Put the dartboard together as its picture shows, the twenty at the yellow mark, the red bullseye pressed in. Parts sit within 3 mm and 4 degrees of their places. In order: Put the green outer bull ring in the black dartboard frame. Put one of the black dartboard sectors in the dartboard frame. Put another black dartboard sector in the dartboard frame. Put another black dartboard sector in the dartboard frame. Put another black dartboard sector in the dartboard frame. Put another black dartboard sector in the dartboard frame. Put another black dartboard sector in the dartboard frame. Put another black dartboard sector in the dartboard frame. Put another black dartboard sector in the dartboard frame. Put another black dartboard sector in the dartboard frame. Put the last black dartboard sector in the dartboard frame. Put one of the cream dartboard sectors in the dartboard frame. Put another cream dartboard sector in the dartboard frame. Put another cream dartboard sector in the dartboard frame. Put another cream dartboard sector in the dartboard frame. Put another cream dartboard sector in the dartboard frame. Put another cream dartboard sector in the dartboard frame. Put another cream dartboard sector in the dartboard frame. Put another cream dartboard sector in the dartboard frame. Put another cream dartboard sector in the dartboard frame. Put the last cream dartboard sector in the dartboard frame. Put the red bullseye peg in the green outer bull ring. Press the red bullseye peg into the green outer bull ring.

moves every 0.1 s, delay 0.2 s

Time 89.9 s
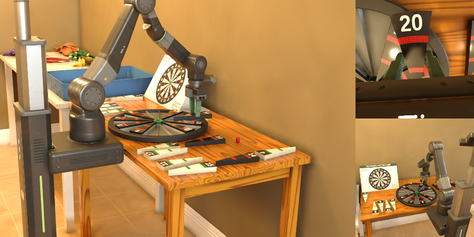C516 R518658806500600499547499412040e458533782

R481505544
R483509539501501500500
R489514527
R494518513
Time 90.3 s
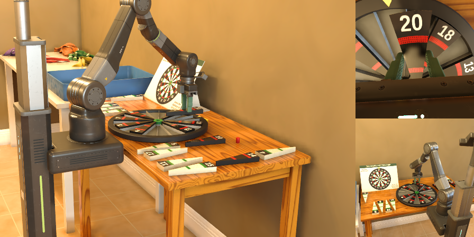C516 R510659827500600499547499412040e453535792

R498512503
R499503499
hold
hold
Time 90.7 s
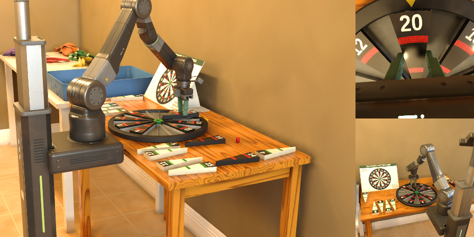C516 R506666835500600500546500411040e454540799

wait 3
R500499498
hold
hold
R500499499
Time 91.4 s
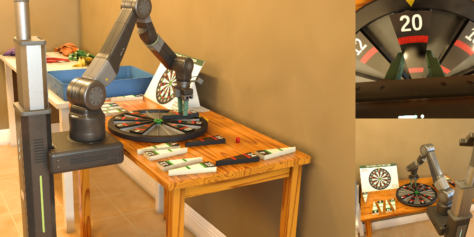C516 R506666834500600500546500411040e454539798

hold
R500501499
R500504499
R500506499
R499507499
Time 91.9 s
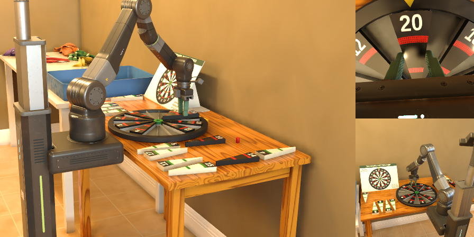C516 R507667834500600500546500411040e454540798

R499506499
R500504499
R500502499
R499501499500500500500
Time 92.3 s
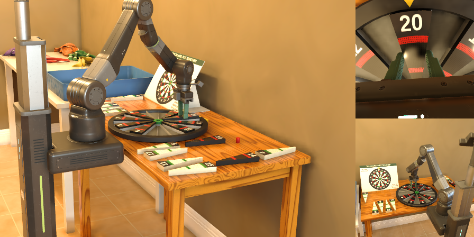C516 R507670834500600500546500411040e455541800

R499501499500500500514
hold
hold
hold
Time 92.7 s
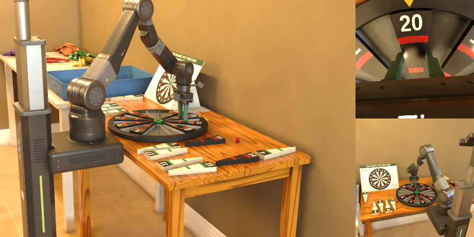C516 R507671834500600500546500411040e456542800

hold
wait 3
R500490498
R501481494
R506480480
